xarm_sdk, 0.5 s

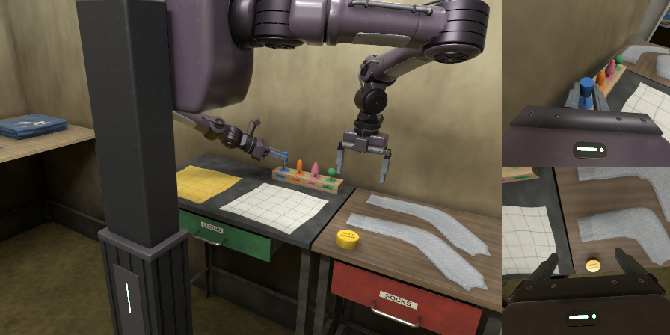R 393 -327 960, 0 0 -100, 0 -100 0, 110. L 585 15 890, 54 -76 -37, -81 -58 0, 23. Base. Camera -558 -554 1327, 79 49 -36, 53 -85 1
right.set_servo_cartesian([393.5, -326.5, 959.8, -179.9, 0.1, 0.0])
right.set_gripper_position(850)
left.set_servo_cartesian([585.2, 15.4, 890.3, -179.6, -68.5, -54.7])
left.set_gripper_position(177)
base.move(0.0, 0.0, 0.0)

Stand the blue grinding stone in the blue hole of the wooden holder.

right.set_servo_cartesian([393.6, -327.0, 959.7, -179.9, 0.1, 0.0])
left.set_servo_cartesian([582.0, 16.4, 886.7, -180.4, -68.3, -54.1])
left.set_gripper_position(0)
